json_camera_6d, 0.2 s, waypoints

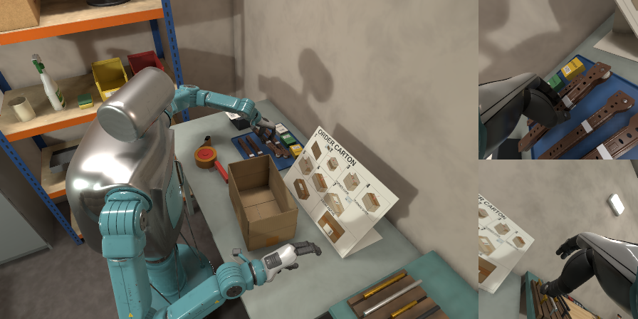R 184 277 837, 77 25 59, 57 -68 -46, 70, tips 15 4 125, 21 89 125, 4 90 125. L 132 -93 1440, 1 76 65, -92 26 -29, 19, tips 17 -29 124, 17 -63 125, 5 -62 125. Base. Camera 1795, -2 -72 -70
{"right": {"position": [0.184, 0.277, 0.837], "rotation": [-0.282, -0.688, 0.668, 0.573, -0.680, -0.458], "gripper": 0.070, "thumb": [0.015, 0.004, 0.125], "index": [0.021, 0.089, 0.125], "middle": [0.004, 0.090, 0.125]}, "left": {"position": [0.132, -0.093, 1.440], "rotation": [0.391, 0.598, -0.700, -0.921, 0.260, -0.292], "gripper": 0.019, "thumb": [0.017, -0.029, 0.124], "index": [0.017, -0.063, 0.125], "middle": [0.005, -0.062, 0.125]}, "base": [0.000, 0.000, 0.000]}

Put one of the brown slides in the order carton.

{"right": {"position": [0.185, 0.277, 0.838], "rotation": [-0.282, -0.688, 0.669, 0.572, -0.681, -0.458], "gripper": 0.071, "thumb": [0.015, 0.004, 0.125], "index": [0.021, 0.089, 0.125], "middle": [0.004, 0.090, 0.126]}, "left": {"position": [0.111, -0.123, 1.342], "rotation": [0.221, 0.422, -0.879, -0.975, 0.073, -0.210], "gripper": 0.004, "thumb": [0.019, -0.067, 0.106], "index": [0.019, -0.037, 0.113], "middle": [0.005, -0.050, 0.119]}, "base": [0.000, 0.000, 0.000]}
